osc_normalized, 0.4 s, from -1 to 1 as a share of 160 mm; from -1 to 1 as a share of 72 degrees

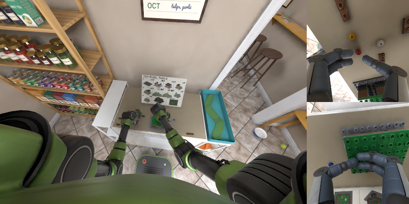R 465 -38 61, 2 0 -100, -1 100 0, 0, tips 0 -8 125, 12 7 126, -12 7 126. L 456 204 35, 0 0 -100, 92 -39 0, 19, tips 0 18 130, 12 -18 131, -12 -17 131. Base. Camera 96 11 947, 54 7 -84, 13 -99 0

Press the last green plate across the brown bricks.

[-0.001, 0.001, 0.045, 0.000, 0.000, 0.000, 0.96, 0.000, 0.001, -0.008, 0.000, 0.001, -0.002, 0.000, 0.007, -0.002, 0.002, 0.004, -0.031, 0.000, 0.000, 0.000, 0.71, 0.000, 0.000, 0.000, 0.000, 0.000, 0.000, 0.000, 0.000, 0.000, 0.000, 0.000, 0.000]
